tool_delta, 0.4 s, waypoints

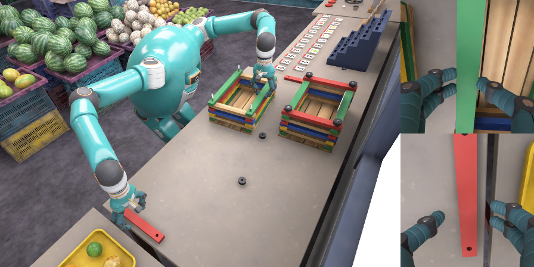R -299 742 400, -1 100 0, -58 0 -82, 59, tips 0 -38 145, 12 38 146, -12 38 146. L 210 662 915, 1 100 -1, -85 2 52, 23, tips 0 20 145, 12 -20 146, -12 -20 146. Base. Camera 1585, -7 69 72, 99 10 0

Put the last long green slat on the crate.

R501498524500500501462t500521500i500480500m500480500 L499499487500500500508t500505500i500495500m500495500
